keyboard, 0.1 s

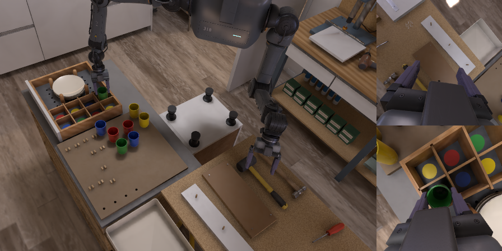R -345 1343 1281, 11 94 -33, -95 0 -31, 57. L 418 1087 672, -11 87 -49, -98 0 22, 94. Camera 1443, 9 78 62, 99 -11 0

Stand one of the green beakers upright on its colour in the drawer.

R> f4 x6
